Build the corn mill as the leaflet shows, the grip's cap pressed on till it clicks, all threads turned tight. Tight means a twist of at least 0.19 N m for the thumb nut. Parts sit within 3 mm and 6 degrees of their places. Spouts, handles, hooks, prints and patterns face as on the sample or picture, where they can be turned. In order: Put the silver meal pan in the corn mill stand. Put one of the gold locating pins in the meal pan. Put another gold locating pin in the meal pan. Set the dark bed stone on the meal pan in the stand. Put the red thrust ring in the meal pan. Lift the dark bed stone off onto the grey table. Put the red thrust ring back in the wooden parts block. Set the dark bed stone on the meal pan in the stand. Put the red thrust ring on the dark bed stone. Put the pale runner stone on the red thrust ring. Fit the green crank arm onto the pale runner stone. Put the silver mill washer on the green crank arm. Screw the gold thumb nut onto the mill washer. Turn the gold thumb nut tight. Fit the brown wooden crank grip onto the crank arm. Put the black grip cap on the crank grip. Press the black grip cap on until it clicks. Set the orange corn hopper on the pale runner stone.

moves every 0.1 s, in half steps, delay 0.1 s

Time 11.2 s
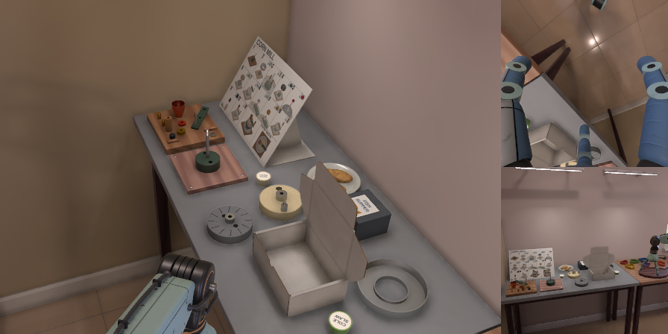C536 R476718391499600499423500564142t500418647i571541647m429541647e451638310

hold
E496510
E486535
E474568
E464594
E461601
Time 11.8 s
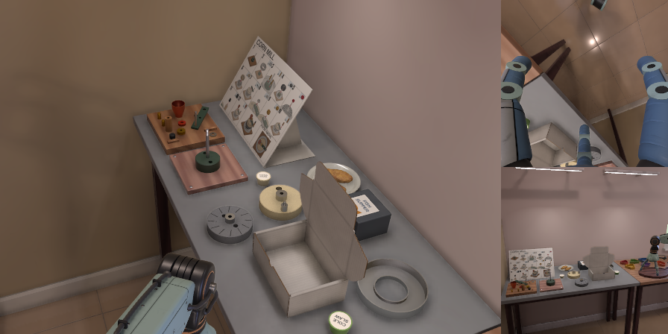C536 R476718391500600499423500564142t500418647i571541647m429541647e451638310

E466589
E478558
hold
hold
hold
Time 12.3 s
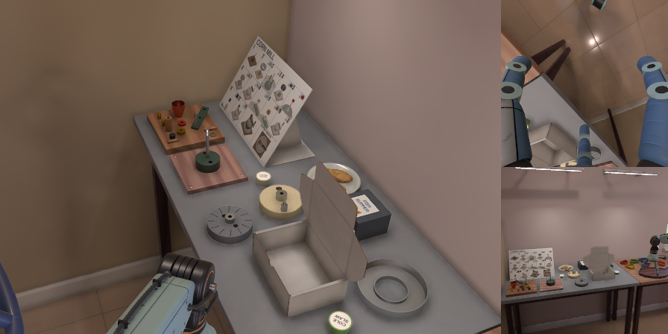C536 R476718391500600499423500564142t500418647i571541647m429541647e451638310

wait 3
R500498500t500504500i496498500m504498500
R500496500t500512500i490494500m510494500
R500496500i490494500m510494500
Rt500509499i491495499m509495499
Rt500506500i491495500m509495500
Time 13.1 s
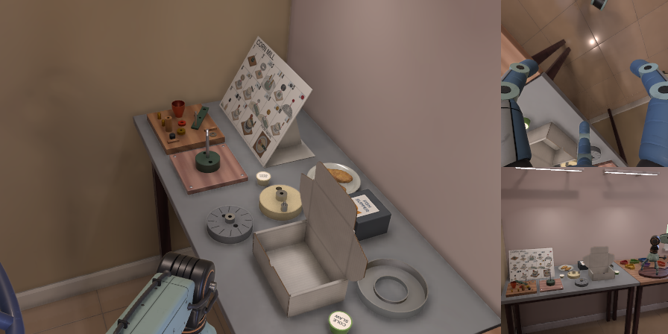C536 R476717391500600499423500564124t500430647i560535647m440535647e451638310

Rt500506500i490495500m510495500
Rt500506500i490494500m510494500
Rt500507500i490494500m510494500
R500496500t500507500i490494500m510494500
R500484500t500508500i490494500m510494500e498484499
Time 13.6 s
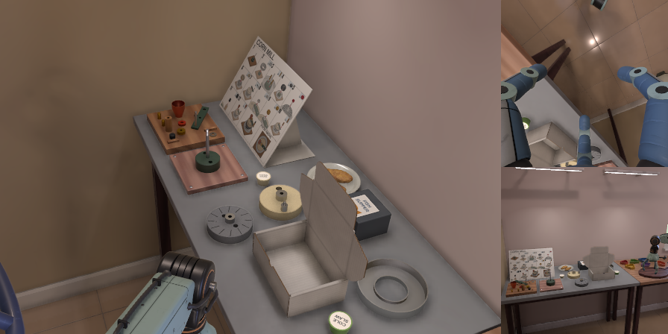C536 R476717391500600499423500564095t500440647i546527647m454527647e451638310

R500468500t500508500i490494500m510494500e498468499
R500458500t500509500i490494500m510494500e498460499
R500450500t500509500i489494500m511494500e498460499
R500450500t500511500i489494500m511494500e498460499
R502456501t500512500i489494500m511494500e500460500
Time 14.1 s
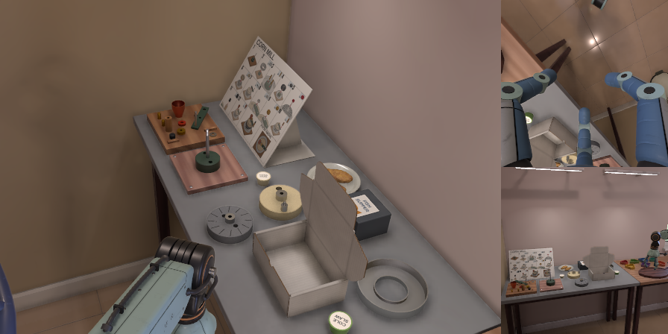C536 R476708391500600499423500564066t500452647i532519647m468519647e450630309

R502460501t500512500i495497500m505497500e499460502
R501460503t500512500i496497500m504497500e500460500
R499460502t500509500i499499500m501499500e500458500
R500458500t500505498i490494496m510494496e498456499
R500460500t500512495i481489491m519489491e498456499
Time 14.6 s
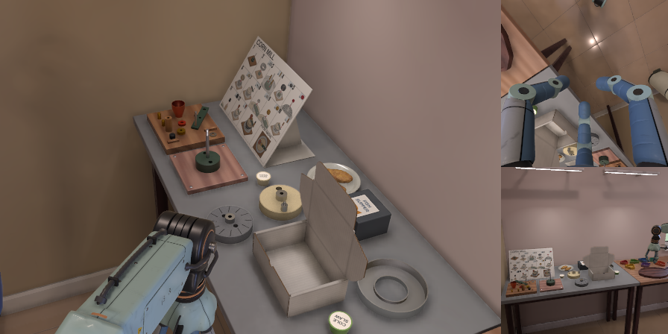C536 R476696391500600499423500564039t500470647i523513647m477513647e450619310

R500460500500500500500t500501500i499500500m501500500e500456500
R500462500t500506499i497498499m503498499e500454500
R500468500t500498503i511506505m489506505e499452502
R500484500e500460504
hold
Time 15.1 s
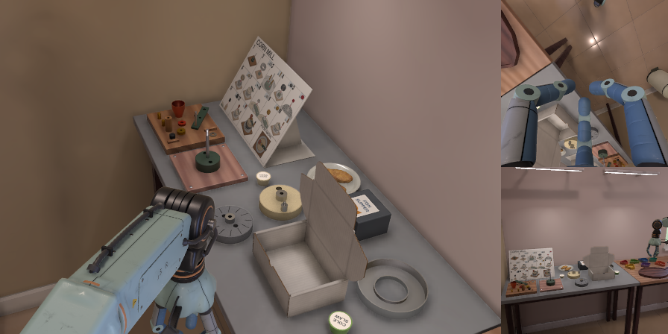C536 R476685391500600500423500564022t500478645i515508644m485508644e450607310

hold
Ri501501500m499501500
hold
hold
hold
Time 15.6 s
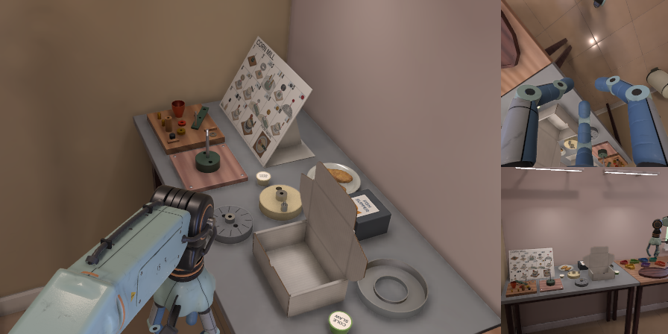C536 R476685391500600499423500564034t500475647i522512647m478512647e450604310

R500500500 B501502500
B503506500
B506509500
B508512500
B509516500
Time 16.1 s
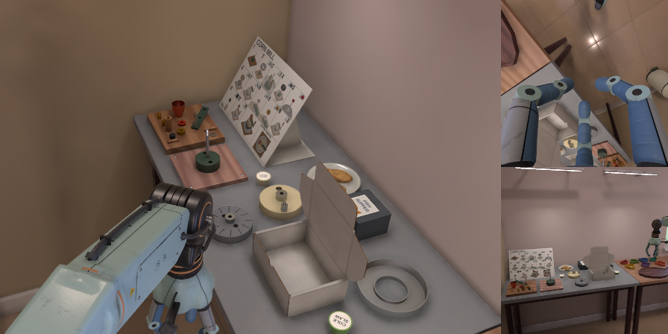C536 R475685393500600500423500564034t500475647i522512647m478512647e449604312

B510519500
B512522500
B514524500
B516526500
B517529500
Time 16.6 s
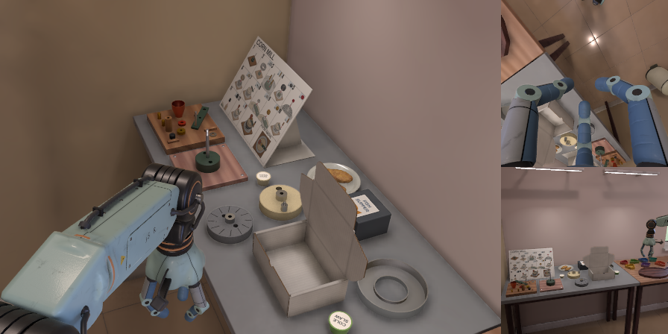C536 R470685406500600499423500564034t500475647i522512647m478512647e443604327

B518532500
B519533499
B521535499
B521536500
B522537500
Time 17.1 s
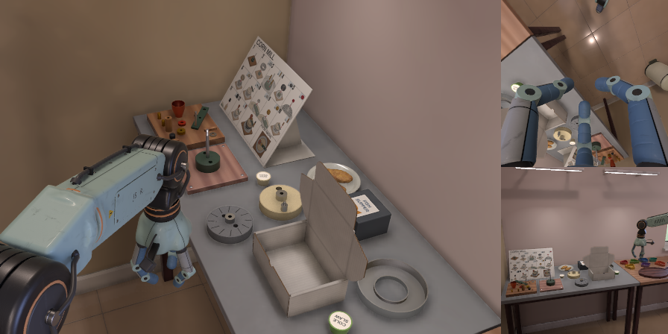C536 R463685426500600499423500564034t500475647i522512647m478512647e436604348

B522538500
B522539500
B522539500
B522538500
B522537500
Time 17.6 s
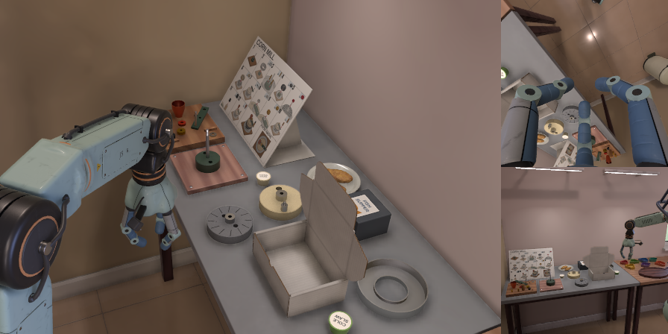C536 R455685447500600499423500564034t500475647i522512647m478512647e429604366

B522537500
B521536500
B520535499
B520534499
B519532500
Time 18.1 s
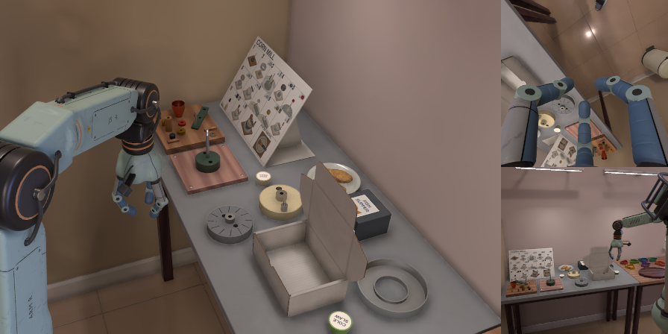C536 R447685469500600499423500564034t500475647i522513647m478512647e421604388

B517530500
B515527500
B514524500
B513522500
B511519500
